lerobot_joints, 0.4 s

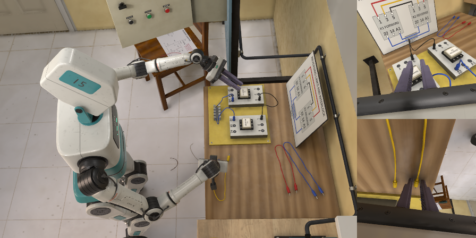R joints 31 11 -21 84 -133 88 131, 535 -65 17, 15 52 -84, -96 28 0, 20. L joints 43 34 -25 68 -109 50 -34, 722 265 135, 71 -46 -53, -55 -84 0, 20. Torso joints 360. Base. Camera 424 -863 1708, -1 54 -84, 98 -14 -11
{"right_j1.pos": 30.9, "right_j2.pos": 11.1, "right_j3.pos": -21.1, "right_j4.pos": 84.1, "right_j5.pos": -133.1, "right_j6.pos": 88.4, "right_j7.pos": 131.2, "right_grip.pos": 16, "left_j1.pos": 43.3, "left_j2.pos": 33.8, "left_j3.pos": -24.6, "left_j4.pos": 68.5, "left_j5.pos": -108.9, "left_j6.pos": 50.4, "left_j7.pos": -34.3, "left_grip.pos": 16, "t1.pos": 359.8, "forward.pos": 0.0, "left.pos": 0.0, "turn_left.pos": 0.0}

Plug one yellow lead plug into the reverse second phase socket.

{"right_j1.pos": 30.7, "right_j2.pos": 11.2, "right_j3.pos": -21.1, "right_j4.pos": 84.1, "right_j5.pos": -133.1, "right_j6.pos": 88.0, "right_j7.pos": 131.0, "right_grip.pos": 0, "left_j1.pos": 43.4, "left_j2.pos": 33.8, "left_j3.pos": -24.6, "left_j4.pos": 68.3, "left_j5.pos": -108.9, "left_j6.pos": 50.5, "left_j7.pos": -34.3, "left_grip.pos": 16, "t1.pos": 359.6, "forward.pos": 0.0, "left.pos": 0.0, "turn_left.pos": 0.0}
